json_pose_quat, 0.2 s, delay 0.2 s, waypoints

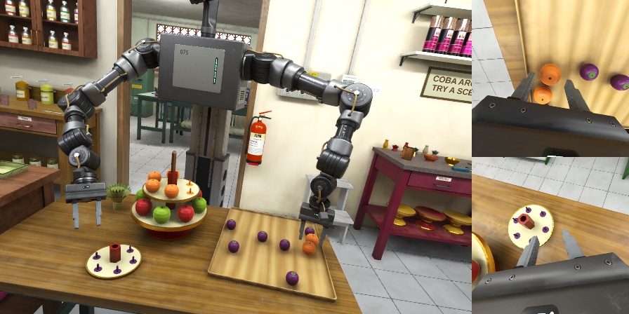R 606 -116 97, 48 46 -74, 69 -72 0, 47. L 323 557 65, 0 0 -100, -12 -99 0, 59. Base. Camera 1208 440 578, -94 -20 -29, -25 96 13
{"right": {"position": [0.606, -0.116, 0.097], "rotation": [0.132, -0.866, -0.349, -0.332], "gripper": 0.047}, "left": {"position": [0.323, 0.557, 0.065], "rotation": [0.002, -0.998, 0.058, 0.000], "gripper": 0.059}, "base": [0.000, 0.000, 0.000]}

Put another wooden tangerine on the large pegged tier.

{"right": {"position": [0.607, -0.116, 0.097]}, "left": {"position": [0.324, 0.558, 0.027]}, "base": [0.001, 0.000, 0.000]}
